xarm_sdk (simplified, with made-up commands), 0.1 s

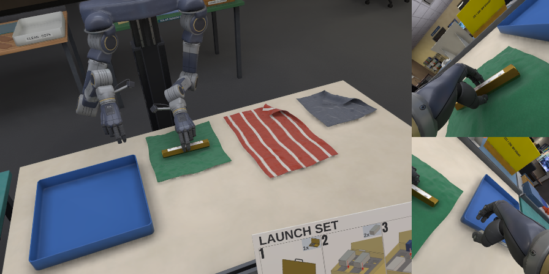R 471 -240 128, 0 0 -100, 100 -3 0, 34, tips 15 22 124, 24 71 125, 6 72 125, -10 40 66, -21 39 59. L 517 -4 25, 34 -1 -94, -94 4 -34, 26, tips 15 -25 124, 23 -66 125, 6 -66 125, -10 -43 56, -22 -42 51. Base. Camera 1630 -188 916, -77 19 -60, 31 94 -10
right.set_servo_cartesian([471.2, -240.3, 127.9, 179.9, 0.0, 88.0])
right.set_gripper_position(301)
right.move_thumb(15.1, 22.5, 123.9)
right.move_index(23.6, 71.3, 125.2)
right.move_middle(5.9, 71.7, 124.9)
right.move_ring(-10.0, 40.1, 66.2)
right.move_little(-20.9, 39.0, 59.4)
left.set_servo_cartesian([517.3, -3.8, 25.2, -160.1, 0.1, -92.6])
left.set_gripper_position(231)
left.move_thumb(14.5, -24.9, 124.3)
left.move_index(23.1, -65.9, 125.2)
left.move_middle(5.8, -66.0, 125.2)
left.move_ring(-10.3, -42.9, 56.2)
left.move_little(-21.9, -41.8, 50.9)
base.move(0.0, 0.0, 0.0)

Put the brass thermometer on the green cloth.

right.set_servo_cartesian([471.5, -240.2, 127.7, 179.9, 0.0, 88.0])
right.set_gripper_position(303)
right.move_thumb(15.2, 22.2, 124.0)
right.move_index(23.8, 71.9, 125.4)
right.move_middle(5.9, 71.8, 124.9)
right.move_ring(-10.0, 40.2, 66.4)
right.move_little(-20.5, 39.0, 59.3)
left.set_servo_cartesian([517.4, -3.6, 24.5, -160.2, 0.1, -92.6])
left.set_gripper_position(102)
left.move_thumb(16.0, -35.0, 121.8)
left.move_index(23.1, -61.4, 123.7)
left.move_middle(5.8, -61.1, 123.2)
left.move_ring(-10.6, -42.5, 55.8)
left.move_little(-21.5, -41.8, 50.9)
base.move(0.2, 0.2, 0.0)
